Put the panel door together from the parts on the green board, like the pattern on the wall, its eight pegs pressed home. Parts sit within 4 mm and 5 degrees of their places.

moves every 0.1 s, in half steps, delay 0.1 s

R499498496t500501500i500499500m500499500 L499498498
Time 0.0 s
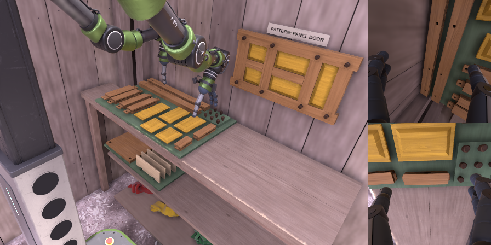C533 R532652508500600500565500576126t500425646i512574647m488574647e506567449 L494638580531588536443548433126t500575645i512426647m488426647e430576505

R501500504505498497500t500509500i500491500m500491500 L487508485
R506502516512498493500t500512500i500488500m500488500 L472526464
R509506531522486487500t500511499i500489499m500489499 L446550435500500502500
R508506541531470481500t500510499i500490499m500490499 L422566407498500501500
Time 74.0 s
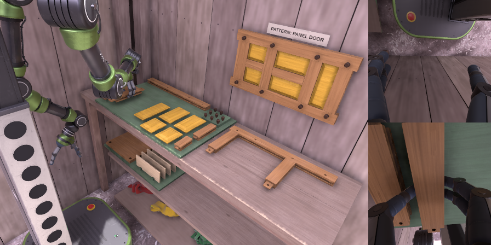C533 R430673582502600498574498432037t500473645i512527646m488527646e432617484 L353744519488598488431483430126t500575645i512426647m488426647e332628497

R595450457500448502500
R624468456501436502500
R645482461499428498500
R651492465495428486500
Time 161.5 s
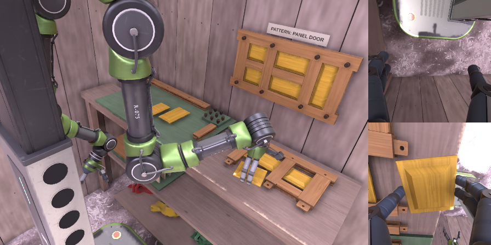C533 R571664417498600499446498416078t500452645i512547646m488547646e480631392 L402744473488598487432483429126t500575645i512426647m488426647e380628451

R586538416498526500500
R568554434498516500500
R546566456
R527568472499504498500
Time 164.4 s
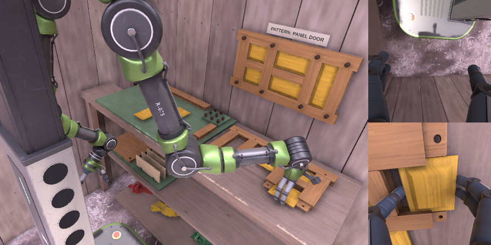C533 R603682413498600498431497428080t500452645i512549646m488548646e506626394 L402744473488598487432483429126t500575645i512426647m488426647e381628451

Rt500496500i500503500m500503500
Rt500494500i500504500m500504500
Rt500494500i500503500m500503500
hold
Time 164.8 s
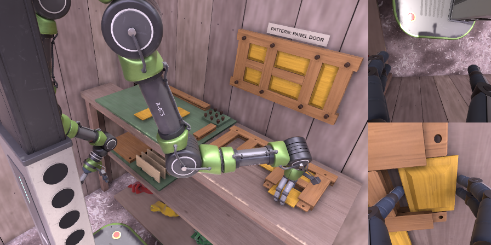C533 R603682413498600498431498428088t500447645i512552646m488552646e506626394 L402744473488598487432483429126t500575645i512426647m488426647e380628451

Rt500498500
R498498500500500498500
R496494499506500493500t500501500
R497490497513500489500
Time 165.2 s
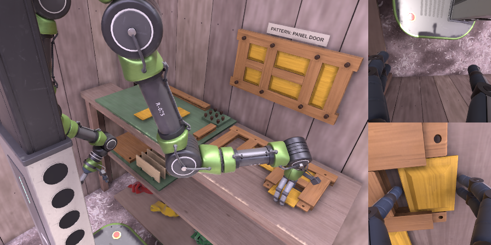C533 R603682413498600498431497428093t500444645i512554646m488553646e506626394 L402744473488598487432483429126t500575645i512426647m488426647e380628451

R495484495521500480500
R496478493527500474500t500501500
R495478495527500472500
R500480500527500474500
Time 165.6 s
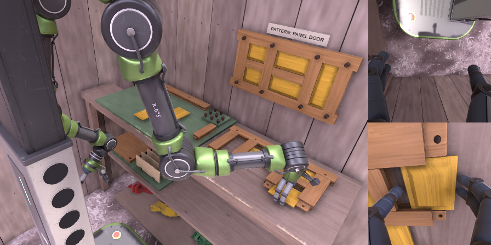C533 R603680413507599508431510428092t500445645i512554646m488554646e500628393 L402744473488598487432482429126t500575645i512426647m488426647e380628451

R510486511519500482500
R516492518
R522496526
R524498528
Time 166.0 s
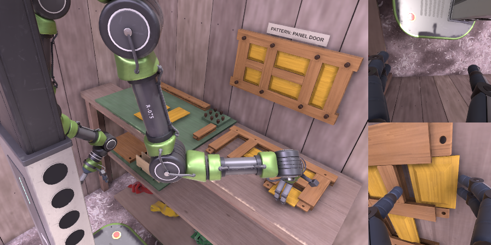C533 R604678414518596519433526430092t500445645i512554646m488554646e496629392 L402744473488598488432483429126t500575645i512426647m488426647e380628451

R522498526
R519498523
R514496518
R510498511
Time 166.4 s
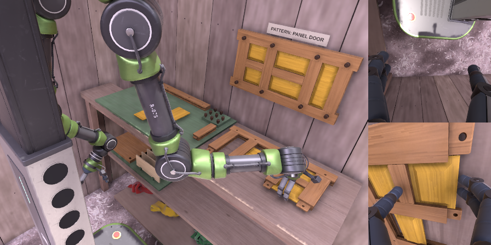C533 R608678419519596519433527431092t500445645i512554646m488554646e500628392 L402744473488598487432483429126t500575645i512426647m488426647e380628451

R505498505
R501496502
R498490500
R493480496498500501500m500499501
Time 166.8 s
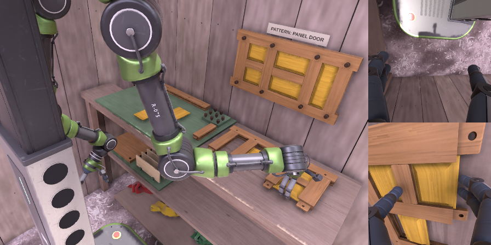C533 R610678420519596519433527431092t500445645i512554646m488554646e501627393 L402744473488598487432483429126t500575645i512426647m488426647e381628451

R491468494490500508500
R492458492484500517500
R493452494475500525500
R495450495471500528500
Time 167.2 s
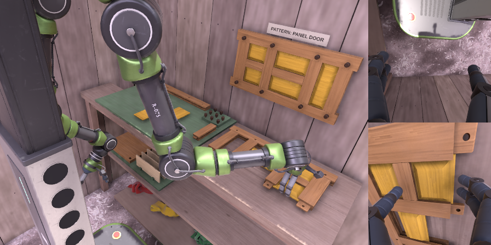C533 R609674419515598516432522430092t500445645i512554646m488553647e502627393 L402744473488598487432483429126t500575645i512426647m488426647e380628451

R495458495473500526500
R497466497478500521500
R497478497486500513500
hold
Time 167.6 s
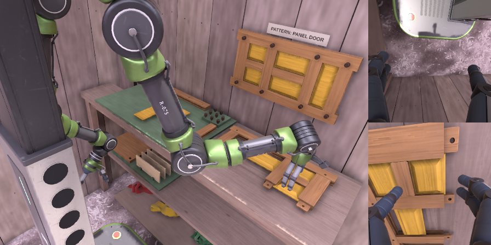C533 R608667418501600501431502428092t500445645i512554646m488553647e510624395 L402744473488598487432482429126t500575645i512426647m488426647e381628451

hold
hold
hold
hold
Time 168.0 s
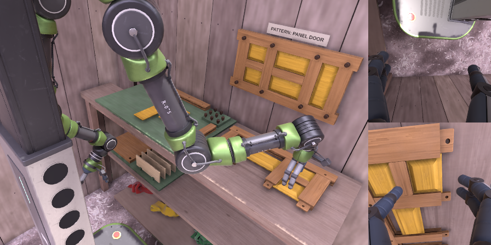C533 R608666418498600498431498428092t500445645i512554646m488553647e512624396 L402744473488598488432483429126t500575645i512426647m488426647e380628451

hold
R498498501
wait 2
R485498513500494500500t500509500i500490500m500493499
R470498530500486500500t500513500i500487500m500489499
R447498557500470500500t500513500i500487500m500489499
R426498583500456500500t500512500i500487500m500487500
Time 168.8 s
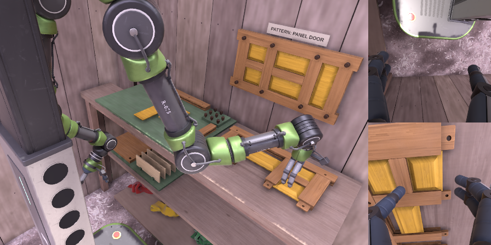C533 R607666419498600498432498427083t500450645i512549646m488550647e511624396 L402744473488598488432483429126t500575645i512426647m488426647e380628451

R407498603500444500500t500512500i500488500m500488500
R396498615500438500500t500503500i500499500m500497500
R391498619500434500500t500506499i500496500m500496500
R390498623500434500500t500503500
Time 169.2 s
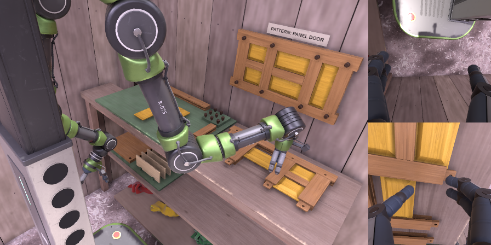C533 R594666435499600497455497411052t500465645i512534646m488535646e504626399 L402744473488598487432483429126t500575645i512426647m488426647e380628451

R390498623502434500500t500504500i500495500m500496500
R390498623501434502500t500501500i500499500m500499500
R390498623501432502500t500509498i500493499m500493499
R388498623501432502500t500501500i500498500m500497500
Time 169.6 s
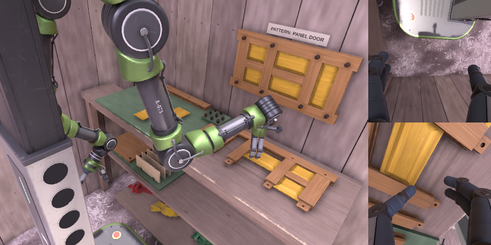C533 R579666452500600497486497401047t500469645i512531646m488533646e499627402 L402744473488598487432483429126t500575645i512426647m488426647e380628451

R388498623502432500500t500506499i500495499m500495499
R388498623502434500500t500496501i500501501m500501501
R390498623502434500500i500502501m500501501
R390498621501434502500t500496501
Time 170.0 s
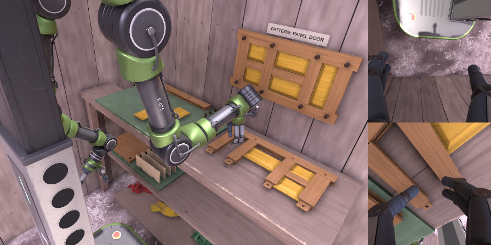C533 R561666472501600497523497403038t500473644i512527646m488528646e497627407 L402744473488598487432482429126t500575645i512426647m488426647e380628451

R395498617501436502500i500501500
R401500610500440502500
R419500587500452500500
R439498563502464500500
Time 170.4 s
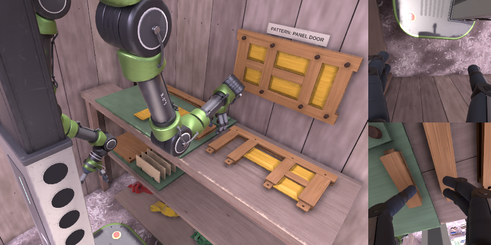C533 R543666494502600498560497420044t500469645i512530647m488530647e497625416 L402744473488598487432483429126t500575645i512426647m488426647e380628451

R464498537
R482498516502490500500
hold
R498498500
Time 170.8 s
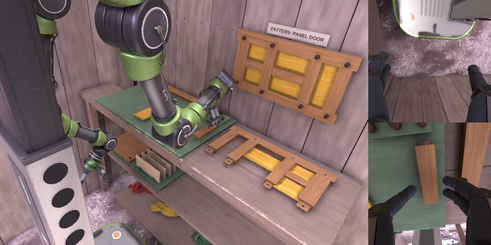C533 R535666502502600498571497430044t500469645i512530647m488530647e497623421 L402744473488598487432483429126t500575645i512426647m488426647e380628451

hold
hold
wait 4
R501510496
R501522496
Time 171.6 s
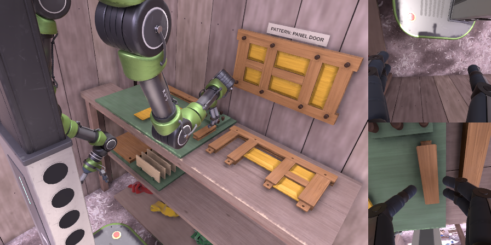C533 R535666503502600498572497430044t500469645i512530647m488530647e497623421 L402744473488598487432483429126t500575645i512426647m488426647e380628451

R501538496
R501546496500498500500
R501550496
R499546498
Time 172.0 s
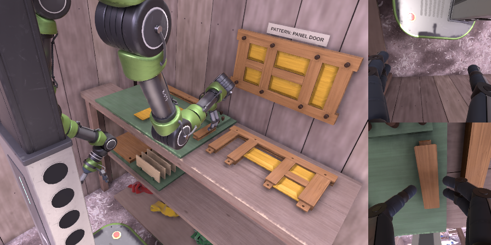C533 R535670502502600498572497430044t500469645i512530647m488530647e497624421 L402744473488598487432483429126t500575645i512426647m488426647e380628451

R499536498500500500500
R499526498
R499516498
R499508498
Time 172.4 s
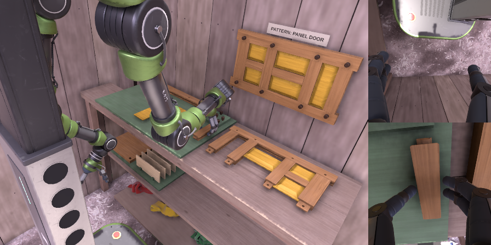C533 R535677502502600498572497431044t500469645i512530647m488530647e497624421 L402744473488598487432483429126t500575645i512426647m488426647e380628451

hold
hold
Rt500508500i500492500m500491500
Rt500512500i500488500m500488500
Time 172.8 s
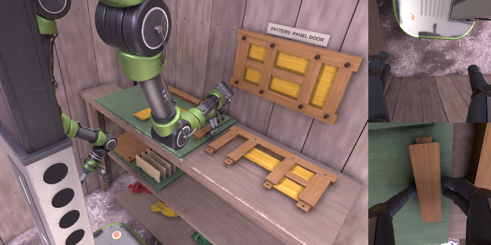C533 R535678502502600498572497431043t500470645i512529647m488530647e497624420 L402744473488598487432483429126t500575645i512426647m488426647e380628451

Rt500503499i500498499m500497499
Rt500508497i500494498m500494498
Rt500509497i500494498m500493498
Rt500510497i500492498m500491498
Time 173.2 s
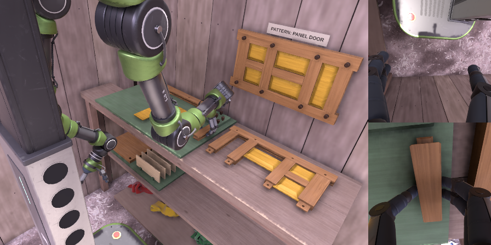C533 R535678502502600498572497431031t500476645i512524646m488524646e497624420 L402744473488598487432483429126t500575645i512426647m488426647e380628451

Rt500510498i500491498m500491498
Rt500511497m500490497
Rt500512497i500490498
Rt500513496m500489497
R500496500i500489497
R500488500t500514495i500488496m500488496
R500476498
R502454492500504500500t500516495i500487496m500487496
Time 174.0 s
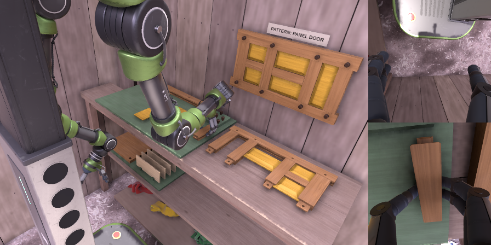C533 R535678502502600498572497431029t500477645i512523646m488523646e497624421 L402744473488598487432483429126t500575645i512426647m488426647e380628451

R504438483500510500500
R514432460500526500500t500517494i500486496m500486496
R524438436500542500500
R536452410500560500500t500518493i500484495m500484495
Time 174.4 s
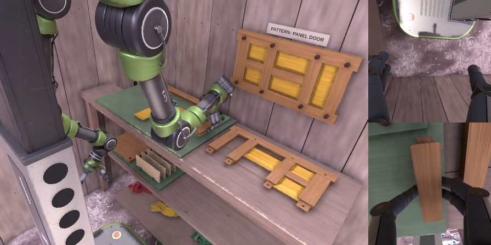C533 R536670500502600498569497427028t500477645i512523646m488522646e497624419 L402744473488598487432482429126t500575645i512426647m488426647e380628451

R545468392500572500500
R550482380500580500500t500520492i500483494m500483494
R551492376500584500500
R551498375500586500500t500521492i500482494m500482494
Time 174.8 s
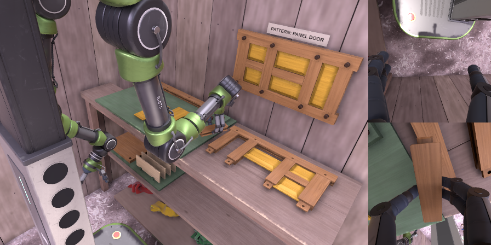C533 R543664485501600498539498408028t500478644i512522646m488522646e492628408 L402744473488598487432483429126t500575645i512426647m488426647e380628451

R551498375500586500500
R551498375498586500500t500523491i500481493m500481493
R551498375498586500500
R551500375498584500500t500524490i500479493m500479493
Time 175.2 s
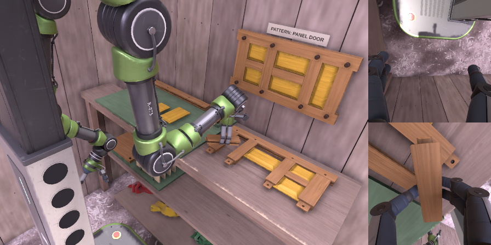C533 R551664465499600498492498400028t500478644i512522646m488522646e484630397 L402744473488598487432483429126t500575645i512426647m488426647e380628451

R551502375499582498500
R548508380499576498500t500525489i500478492m500478492
R544520387499564498500
R537538406498546500500t500527488i500477491m500477491
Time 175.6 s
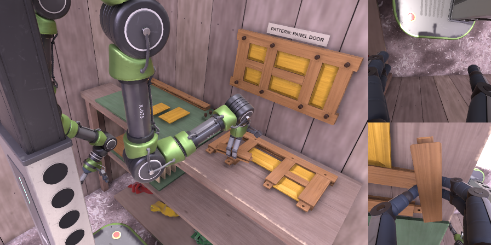C533 R559664445498600498448498414027t500478644i512522646m488522646e477631392 L402744473488598487432483429126t500575645i512426647m488426647e381628451

R531556423498528500500
R522566446t500528487i500476490m500476490
R513570464
R507562481t500529486i500475490m500475490
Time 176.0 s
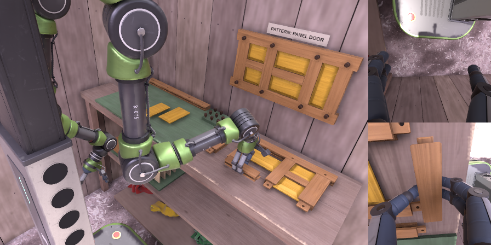C533 R564670432498600499432497427027t500478644i512522646m488522646e474631391 L402744473488598487432483429126t500575645i512426647m488426647e380628451

R502550492
R499534496t500530485i500474489m500474489
R499520498
hold
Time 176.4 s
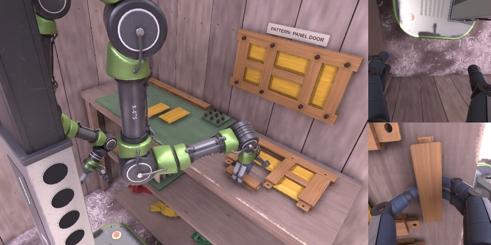C533 R566681429498600498431497427027t500478644i512522646m488522646e473631391 L402744473488598487432483429126t500575645i512426647m488426647e380628451

hold
hold
R501502504
R506500510500502500500
R510500517
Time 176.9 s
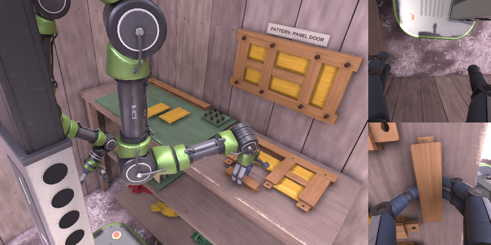C533 R566682429498600498431497427027t500478644i512522646m488522646e473631391 L402744473488598487432483429126t500575645i512426647m488426647e381628451

R513500522
R515500522
R517500523
R521500524
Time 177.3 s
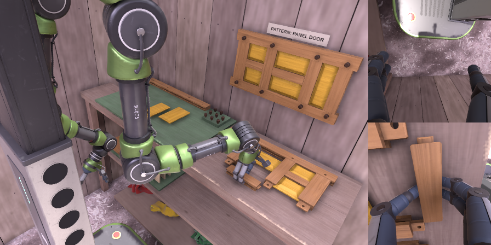C533 R568682432498600498431497428027t500479644i512522646m488522646e476631391 L402744473488598487432483429126t500575645i512426647m488426647e381628451

R524500527
R524500527
R526500527
R529500532
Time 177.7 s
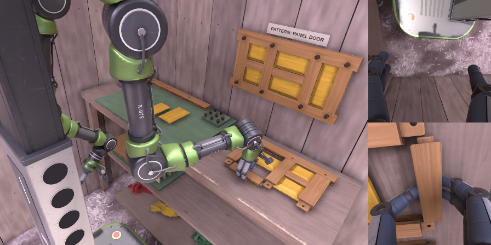C533 R571682436498600498431497428027t500479644i512522646m488522646e480631393 L402744473488598487432483429126t500575645i512426647m488426647e380628451

R536500538
R534500537
R531500532
R520500521
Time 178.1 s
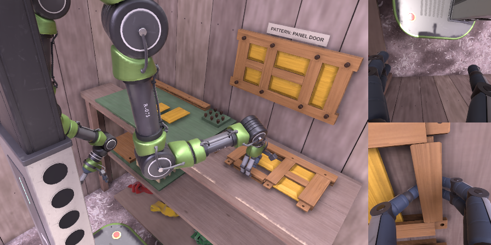C533 R577682441498600498431497428027t500479644i512522646m488522646e487630396 L402744473488598487432483429126t500575645i512426647m488426647e380628451

Rt500523490i500479492m500480492
Rt500508497i500493498m500493498
R500500500t500499500i500501500m500501500
Rt500498500i500502500m500502500
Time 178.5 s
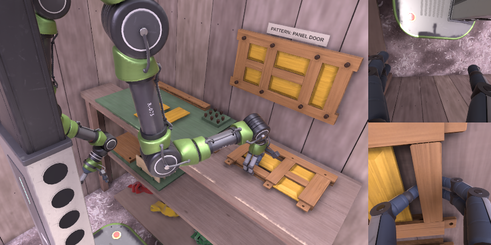C533 R579682444498600498431497428028t500478644i512523646m488522646e490630398 L402744473488598487432483429126t500575645i512426647m488426647e381628451

Rt500497500i500503500m500503500
Rt500497500i500503500m500503500
Rt500495501i500505500m500505500
Ri500503500
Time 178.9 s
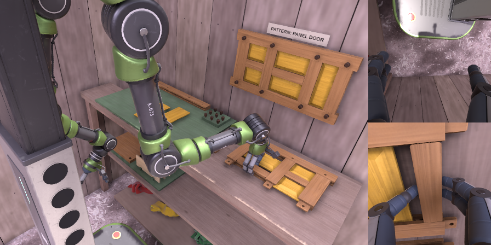C533 R579682444498600498431497428035t500474644i512526646m488526646e490630398 L402744473488598487432483429126t500575645i512426647m488426647e380628451

Rt500497501i500502500m500502500
R498492500
R498482500t500498500
R498464500
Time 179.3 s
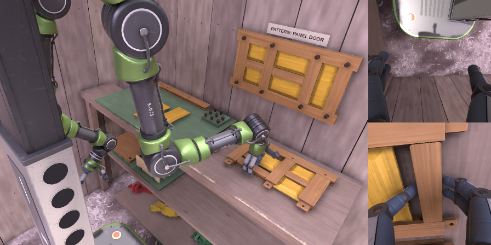C533 R579682444498600498431497428042t500471645i512529646m488529646e490630397 L402744473488598487432483429126t500575645i512426647m488426647e380628451

R499448498t500499500
R499434498
R499430498
R498438500
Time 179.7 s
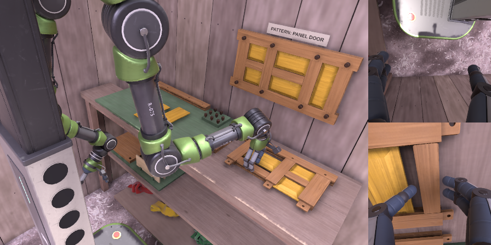C533 R579675444498600498431497428043t500469645i512529646m488529646e490630398 L402744473488598487432482429126t500575645i512426647m488426647e380628451

R498452500
R498470500
hold
hold
